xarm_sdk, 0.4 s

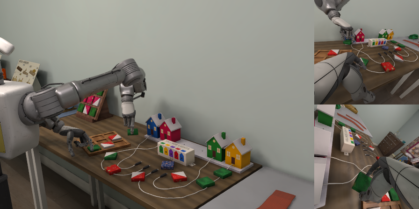R 598 -293 81, -1 0 -100, -87 -50 1, 33, tips 13 18 134, 16 84 135, 7 48 68, -12 47 60. L 298 -198 71, -31 -54 -78, -88 47 3, 52, tips 11 -5 134, 17 -98 135, 7 -47 80, -11 -43 71. Base. Camera -885 -1223 745, 85 44 -29, 45 -89 -5
right.set_servo_cartesian([597.8, -292.5, 81.2, 179.5, 0.1, -59.9])
right.set_gripper_position(268)
right.move_thumb(13.2, 17.5, 134.0)
right.move_index(16.1, 84.4, 135.4)
right.move_middle(6.9, 48.4, 67.6)
right.move_ring(-11.6, 47.1, 59.9)
left.set_servo_cartesian([297.9, -198.4, 71.4, 177.8, -38.4, -116.4])
left.set_gripper_position(422)
left.move_thumb(11.0, -4.5, 133.9)
left.move_index(16.5, -97.6, 135.0)
left.move_middle(7.1, -46.9, 79.9)
left.move_ring(-10.8, -43.4, 71.0)
base.move(0.0, 0.0, 0.0)

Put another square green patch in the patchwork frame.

right.set_servo_cartesian([607.3, -248.7, 81.8, 179.9, 0.0, -77.6])
right.set_gripper_position(143)
right.move_thumb(13.2, 32.5, 131.9)
right.move_index(17.5, 70.3, 133.4)
right.move_middle(6.9, 47.9, 68.0)
right.move_ring(-11.1, 46.4, 60.0)
left.set_servo_cartesian([297.8, -198.7, 71.3, 177.8, -38.4, -116.4])
left.set_gripper_position(426)
left.move_thumb(11.4, -4.9, 133.9)
left.move_index(16.6, -97.7, 135.0)
left.move_middle(7.1, -46.9, 79.6)
left.move_ring(-10.8, -43.5, 70.2)
base.move(0.0, 0.1, 0.0)
